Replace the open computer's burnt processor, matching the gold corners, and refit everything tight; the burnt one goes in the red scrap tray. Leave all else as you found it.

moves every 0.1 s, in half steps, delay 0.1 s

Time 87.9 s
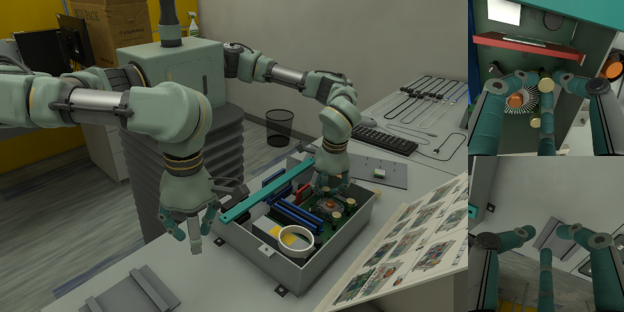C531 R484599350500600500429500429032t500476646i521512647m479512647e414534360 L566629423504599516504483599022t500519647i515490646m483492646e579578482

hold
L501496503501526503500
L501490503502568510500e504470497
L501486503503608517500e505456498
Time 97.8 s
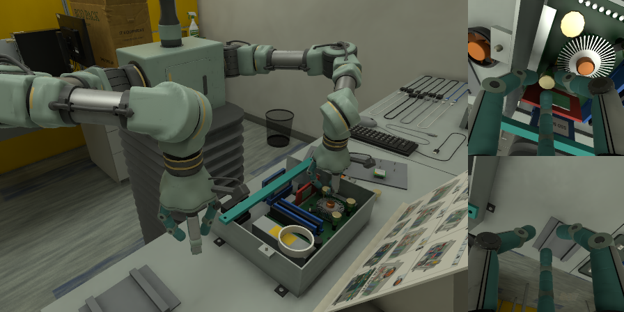C531 R484599350500600500429500429032t500476646i521512647m479512647e414534360 L566627423505599517497517401026t500521646i518490646m482490646e579554481

L501496503504638524500
L500498504506638525500
L499498502507638523500
L499498502505638522500
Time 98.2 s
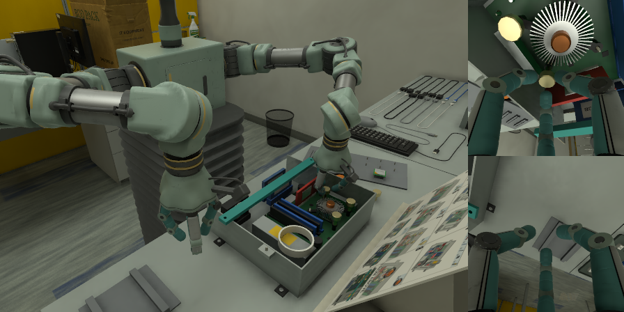C531 R484599350500600500429500429032t500476646i521512647m479512647e414535360 L566627424504599517424514437027t500521646i519489647m481489647e579551481

L499498502505638522500
L500500504505638522500
L500506504507638523500
L500510504507638523500
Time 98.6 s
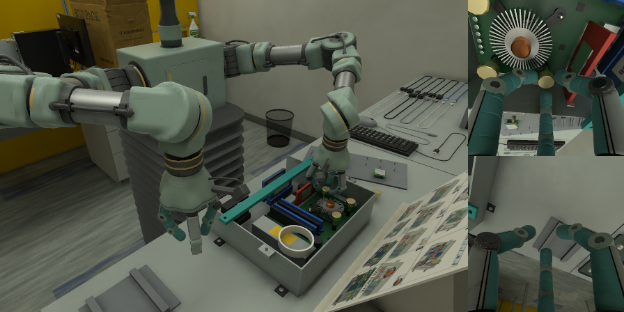C531 R484599350500600500429500429032t500476646i521512647m479512647e414534360 L566628423505599516401502514027t500521646i519489647m481490647e578548480

L501510503504612520500
L501506503503568512500
hold
hold
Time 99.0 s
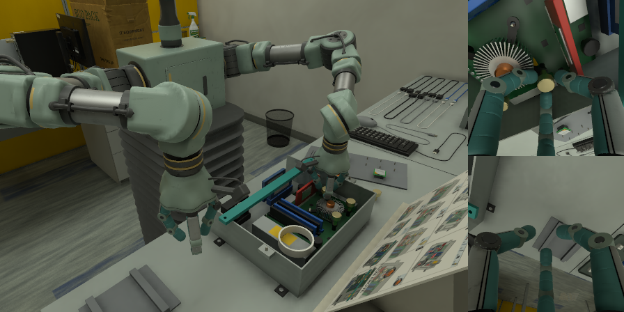C531 R484599350500600500429500429032t500476646i521512647m479512647e414535360 L566629423504599516426492567027t500521646i519489647m481489647e577547479

L498498504500502500500
hold
hold
Lt500495500i495502500m505503500
hold
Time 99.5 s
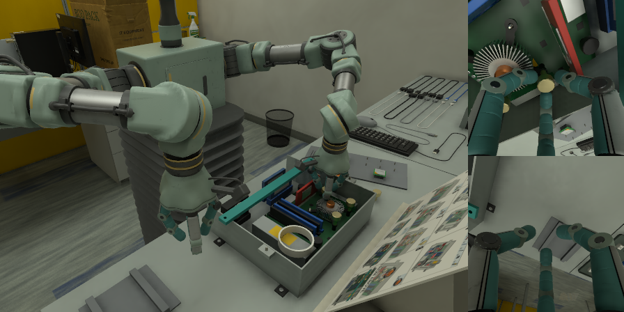C531 R484599350500600500429500429032t500476646i521512647m479512647e414535360 L566629423504599517427492568027t500521646i518489647m481489647e577547479

Li495503500m505503500
Lt500499500i498501499m502501499
Lt500493497i491506495m509505495
Lt500487494i483510490m517510490
Lt500483491i479513486m521512486
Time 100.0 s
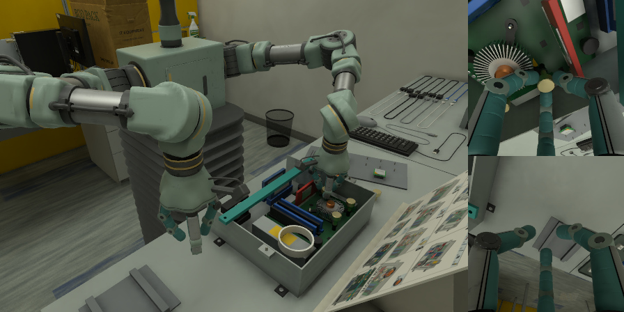C531 R484599350500600500429500429032t500476646i521512647m479512647e414535360 L566629423504599517427492568020t500518647i516491647m485491647e577547479

Li479512487m520512487
L499496502498476495500t500489495i485508492m514508492
L499496502496432489500
L501496503495392482500
L501496503494370480500e505522503
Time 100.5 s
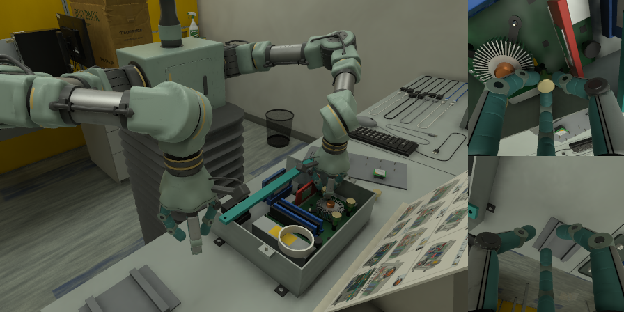C531 R484599350500600500429500429032t500476646i521512647m479512647e414535360 L566630423504599516418494557019t500517646i515491646m485492646e577547479

L501496503493364477500
L501496503493362477500
L501496503494362475500
L501496503494362475500t500488494i482509490m516510490
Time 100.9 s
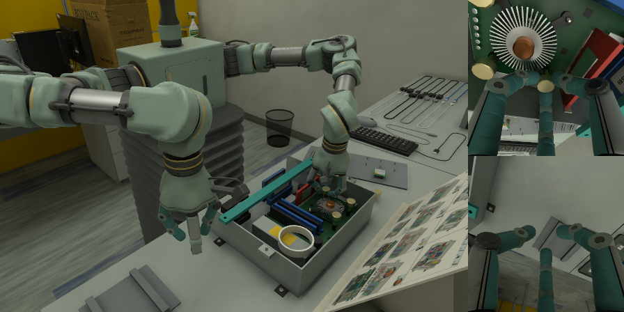C531 R484599350500600500429500429032t500476646i521512647m479512647e414534360 L566629424504599516402507483019t500517646i516491647m485491647e578550480

L501496503494362475500t500487494i480510489m518512489
L503496504493362477500t500486493i478511487m520513487
L503496504495362478500
L503496504495362478500e503530499
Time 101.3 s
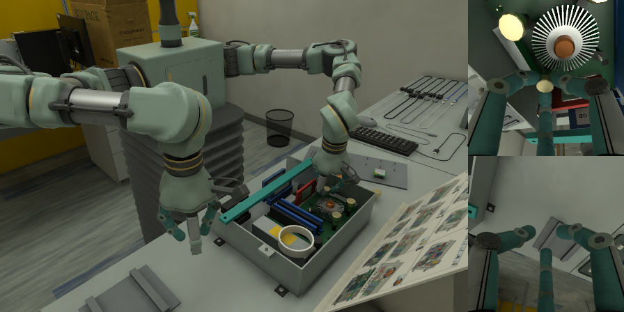C531 R484599350500600500429501429032t500476646i521512647m479512647e414534360 L566629423504599516447516416018t500516645i516491647m486491647e579553481

L502496505496362476500
L502496505496362476500
L500496504496362476500
L500496504496362476500
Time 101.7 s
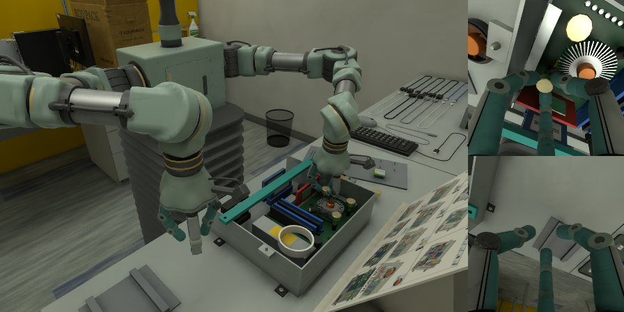C531 R484599350500600500429500429032t500476646i521512647m479512647e414534360 L566629423504599516527514405018t500516645i515491647m486491646e580558482

L500496504496362476500
L500496504496362476500i477512486m518512489
L500496504496362476500
L500496504496362476500
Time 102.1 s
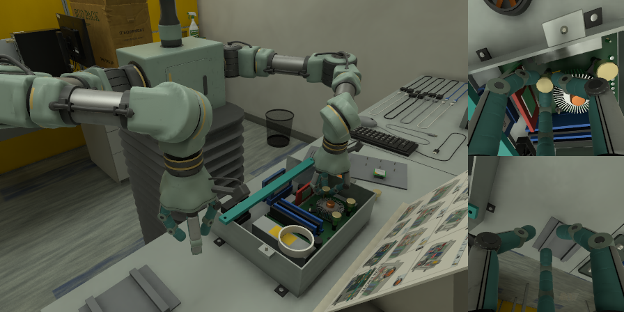C531 R484599350500600500429500429032t500476646i521512647m479512647e414534360 L566629423504599516590504456018t500517646i516491647m487491645e580562482

L500496504496362476500
L499496506495362478500e497536496
L499496506495362478500
L499496506495362478500i477510485m517511490
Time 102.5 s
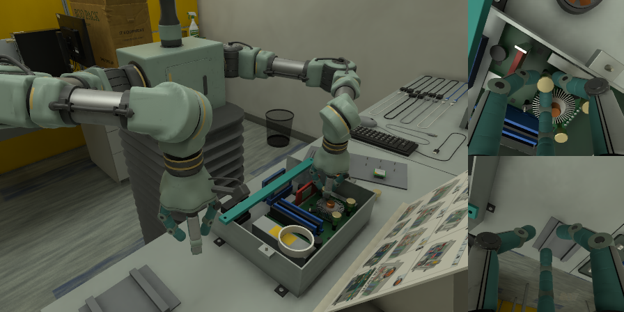C531 R484599350500600500429500429032t500476646i521512647m479512647e414534360 L566629423504599516593490536018t500517646i516492647m487492645e580567482

L500496504496362476500
R500496504 L500496504496362476500
L500496504496386480500
L500496504497430488500
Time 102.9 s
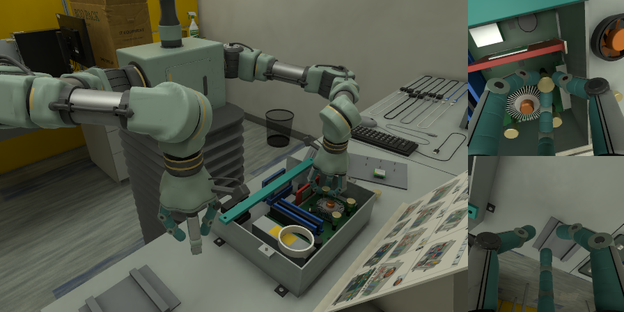C531 R484599350500600500429500429032t500476646i521512647m479512647e414535360 L566629423504599516535484592018t500518646i515492646m486492645e580573483

hold
L500496504501492498500t500484492i479510488
hold
hold
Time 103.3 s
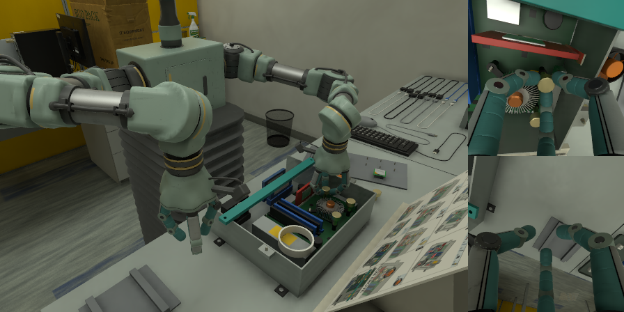C531 R484599350500600500429500429032t500476646i521512647m479512647e414535360 L566629423504599516504484599018t500517646i515492646m486492646e580575483

Lt500492496i489505495m509505496
Lt500500499i499500500m501500500
Lt500502500i501499500m499499500
L498498504t500503500i502499500m498499500
hold
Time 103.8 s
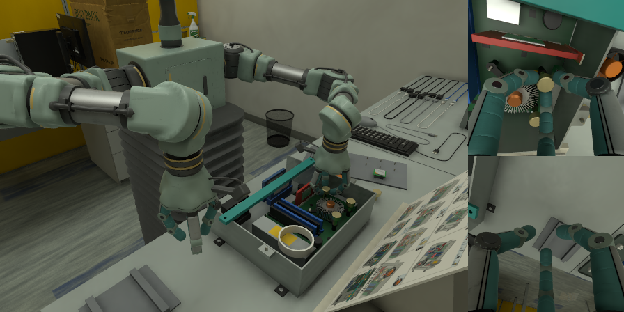C531 R484599350500600500429500429032t500476646i521512647m479512647e414535360 L566629423504599516504484599022t500519646i517490647m484491646e580575483

hold
L499496502502526505500
L499490502503568512500
L499486502505608518500
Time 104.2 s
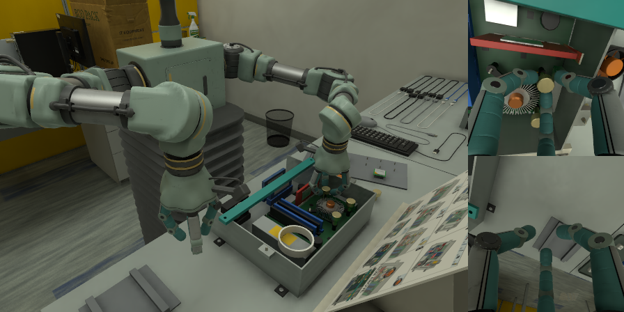C531 R484599350500600500429500429032t500476646i521512647m479512647e414535360 L566629424504599517512483598025t500521647i518490646m483491646e580575483

L501486503504628520500
L500488504505636522500e501470498
L500492504505638522500e501474498
L498496504507638523500e498474495
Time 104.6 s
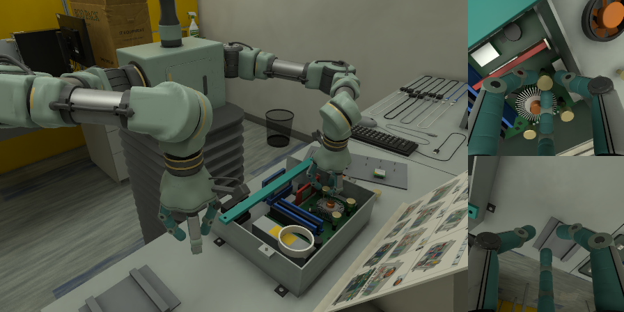C531 R484599350500600500429500429032t500476646i521512647m479512647e414534360 L566627424504599516577486562025t500521647i518490646m483491646e580568483

L499500502507638523500
L499498502507638523500
L499498502505638522500m501500499
L498496504505638522500
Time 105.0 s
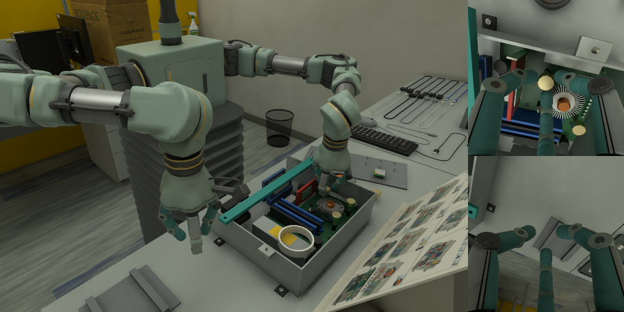C531 R484599350500600500429500429032t500476646i521512647m479512647e414534359 L566627423504598517599498485025t500521647i518490646m482491646e580563482

L501496503505638522500
L501496503507638523500
L501498503507636523500
L499498502507636523500
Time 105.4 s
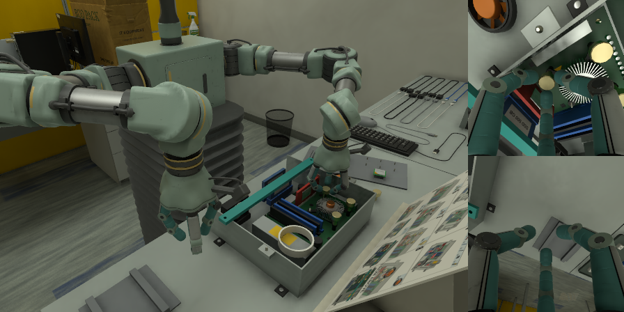C531 R484599350500600500429500429032t500476646i521512647m479512647e414534359 L566627423505599517555511417025t500521647i518490646m483491646e580558482

L498498504506638525500
L498496504504638524500
L500496504504638524500m499499501
L499496502505638522500i501499500e494486495
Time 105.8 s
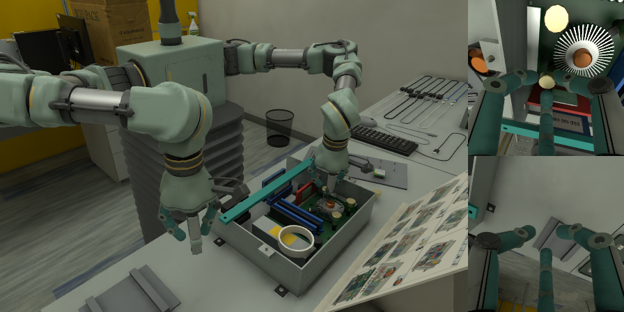C531 R484599350500600500429500429032t500476646i521512647m479512647e414534359 L566627424504599516476517405024t500521647i518490646m483491645e579553481

L499498502505638522500
L499498502507638523500m499499500
L501496503507638523500m499499500
L501498503505638522500
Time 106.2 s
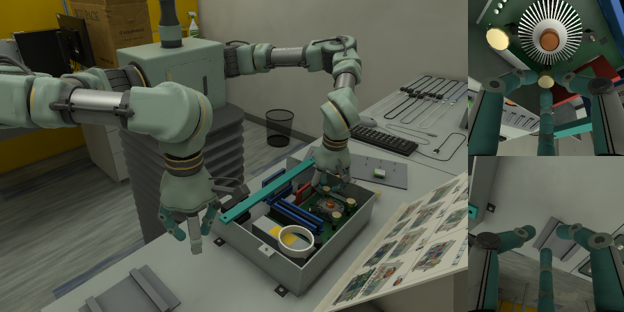C531 R484599350500600500429500429032t500476646i521512647m479512647e414535360 L566627423504599517412511454026t500521647i518489646m482490646e578550481

L500502504505638522500
L498506504505638522500
L498508504507638523500
L501510503505612518500
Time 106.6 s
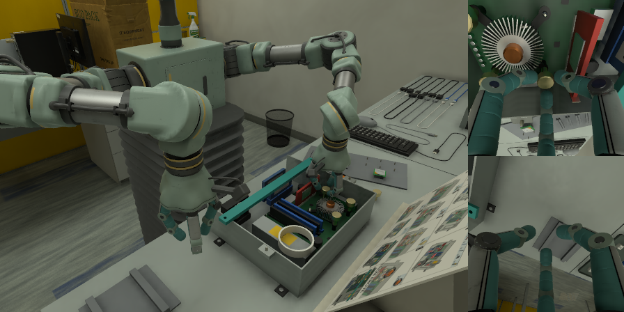C531 R484599350500600500429500429032t500476646i521512647m479512647e414535360 L566628423505599516406499534026t500521647i519489646m482491646e577547480

L501506503503568512500m499498501
L501502503502530505500m500499501
hold
hold
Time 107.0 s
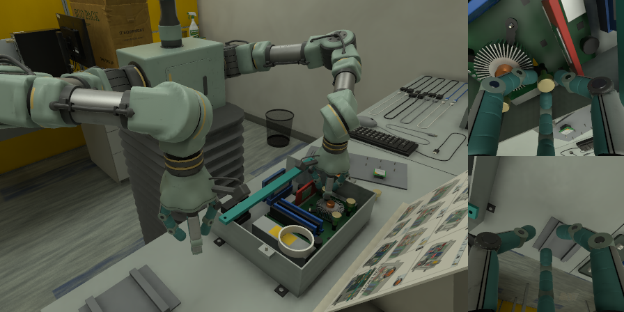C531 R484599350500600500429500429032t500476646i521512647m479512647e414535360 L566629423504599517428492568027t500521647i519489646m481489647e577546479

hold
Lt500495500i497502501m505503500
hold
Lt500495500i496502500m505503499
Lt500499499i498501499m502501499
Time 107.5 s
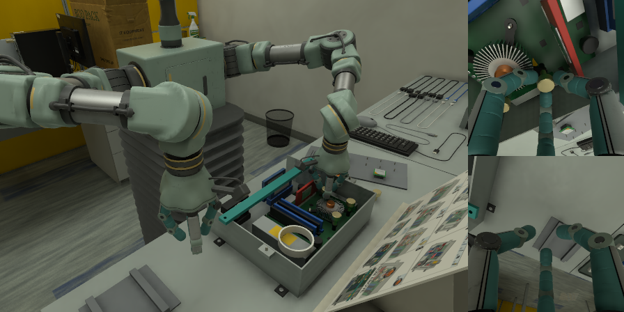C531 R484599350500600500429500429032t500476646i521512647m479512647e414535360 L566629424504598517428492569022t500519647i517490647m484490647e577546479

Lt500493496i491505495m509505495
Lt500487494i484510491m516510491
Lt500483492i479512488m521513487
Li480512488
L499496502497476496500t500484492
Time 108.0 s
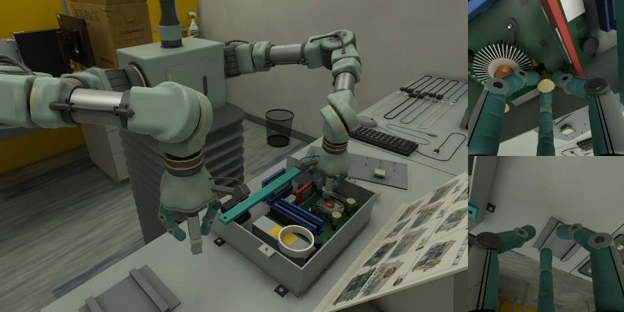C531 R484599350500600500429500429032t500476646i521512647m479512647e414535360 L566629424504598517428492569018t500517646i515491646m486492646e577546479

L499496502496432489500
L499496502495392482500m519512488
L499496502495370478500
L499496502493364477500e505522503
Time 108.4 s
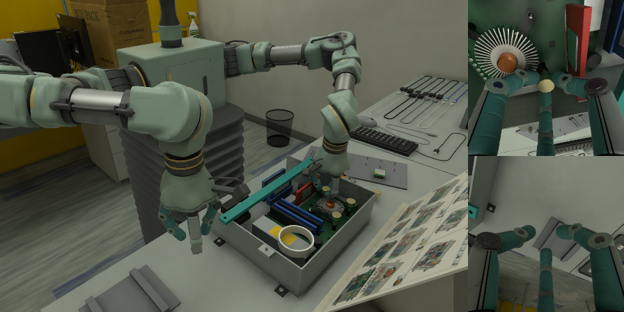C531 R484599350500600500429500429032t500476646i521512647m479512647e414535360 L566629424504599517406498533018t500517646i516491646m486491646e577547479

L499496502493362477500
L501496503493362477500
L501496503494362475500
L501496503494362475500
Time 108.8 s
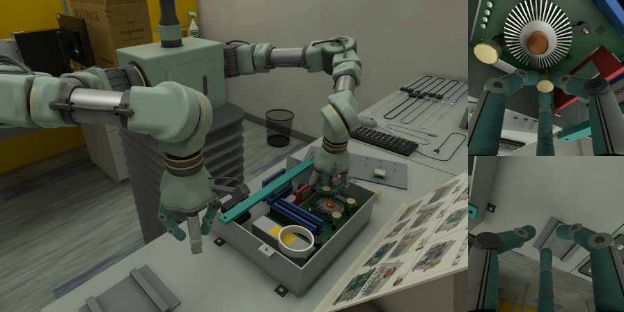C531 R484599350500600500429500429032t500476646i521512647m479512647e414534360 L566629424503599516412511454018t500516646i516491647m486490647e578551480

L501496503494362475500i479511487m519515487
L503496504494362475500
L503496504496362476500e503530499
L503496504496362476500
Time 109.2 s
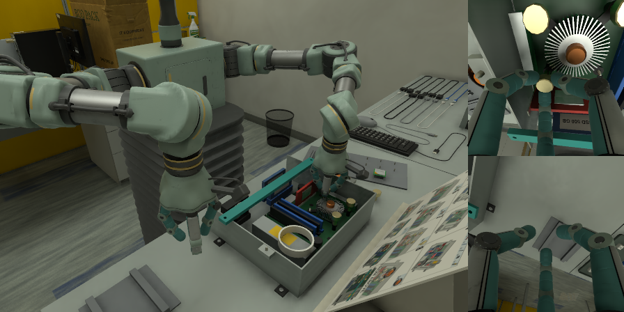C531 R484599350500600500429500429032t500476646i521512647m479512647e414535360 L566629423504599516476516404018t500516645i516491647m486490647e579554481

L502496505496360476500
L502496505496362476500
L502498505496362476500
L502498505496362476500
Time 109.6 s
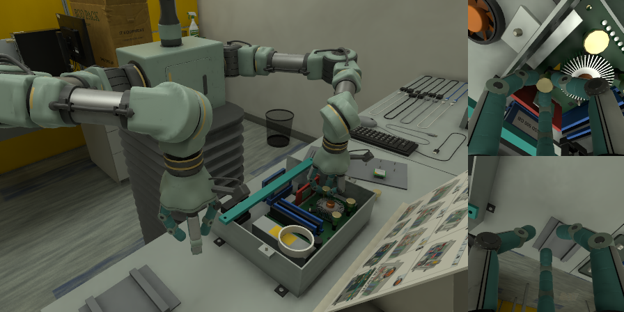C531 R484599350500600500429500429032t500476646i521512647m479512647e414534360 L566629423504599516555511418018t500516645i516491647m487491646e580559482

L502498505496360476500
L500498504496362476500
L502498505496362476500t500485493m517514489
L502496505496362476500
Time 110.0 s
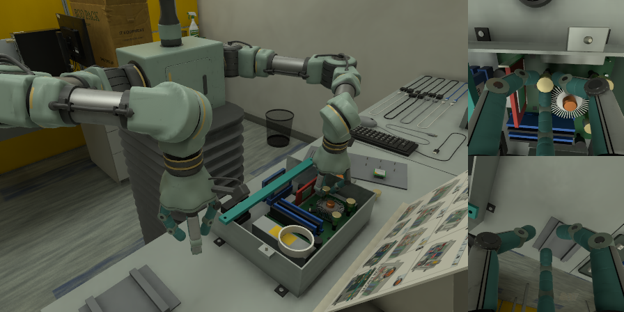C531 R484599350500600500429500429032t500476646i521512647m479512647e414534360 L566629423504599516599498485018t500517646i516491647m487491646e580563482

L501496507495362478500
L499498506495362478500
L499498506495362478500
L499498506496362476500
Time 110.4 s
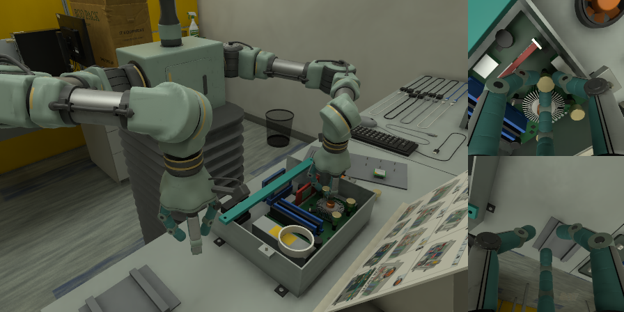C531 R484599350500600500429500429032t500476646i521512647m479512647e414534360 L566629423504599515583488554018t500517647i516492646m487491645e580568483

L499498506496362476500e493538492
L499498506498386481500
L499498506499430488500
L499496506500470496500t500483491i481509489m517513489
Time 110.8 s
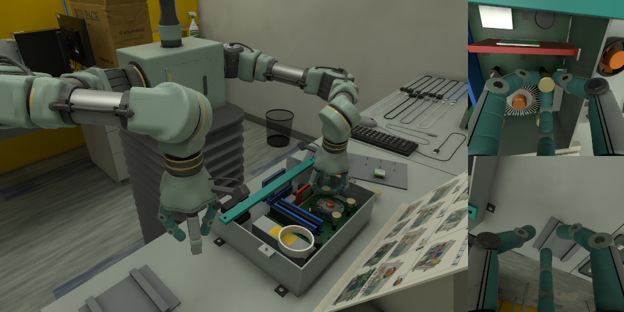C531 R484599350500600500429500429032t500476646i521512647m479512647e414535360 L566629423504599516512484598018t500518647i515492645m486492646e580574483

hold
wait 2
Lt500491496i490505495m509507495
Lt500499500i499500500m501500500
Lt500502500i501499500m499499500
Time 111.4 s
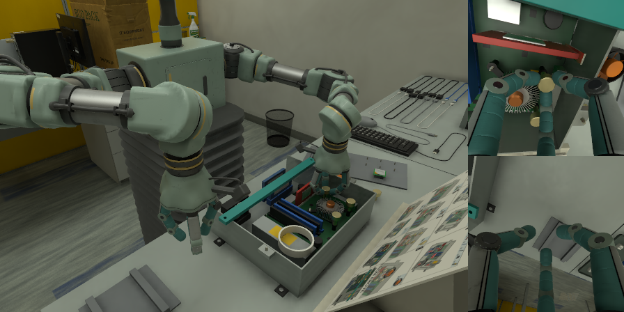C531 R484599350500600500429500429032t500476646i521512647m479512647e414534360 L566629423504599516504484599018t500518647i515492645m486492646e580575483

Lt500503500i502499500m498499500
hold
L499500502
hold
